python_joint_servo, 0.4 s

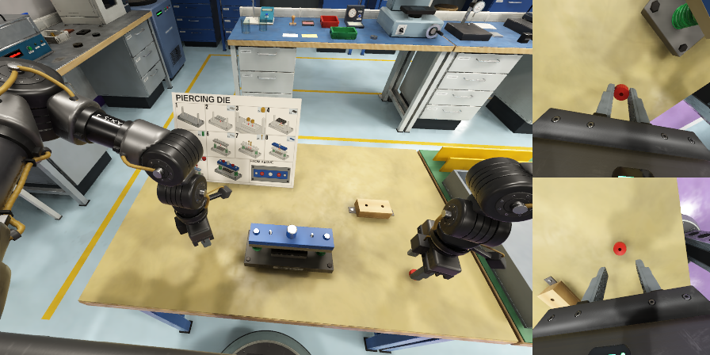R joints 101 55 -126 133 -66 -13 -95, 361 -350 65, 0 0 -100, -98 21 0, 50. L joints 96 27 -115 129 -69 -10 128, 389 192 71, 0 0 -100, -87 -49 0, 25. Torso joints 786. Base. Camera 128 6 630, 66 5 -75, 8 -100 0
right.servo_j([1.764, 0.953, -2.195, 2.317, -1.147, -0.222, -1.650])
right.gripper.move(0.050)
left.servo_j([1.672, 0.469, -2.015, 2.246, -1.196, -0.168, 2.241])
left.gripper.move(0.025)
torso.move(0.786)
base.move(0.000, 0.000, 0.000)

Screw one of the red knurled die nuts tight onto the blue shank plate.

right.servo_j([1.710, 1.044, -2.155, 2.304, -1.168, -0.254, -1.956])
left.servo_j([1.689, 0.466, -2.031, 2.250, -1.181, -0.162, 2.243])
left.gripper.move(0.000)
torso.move(0.784)
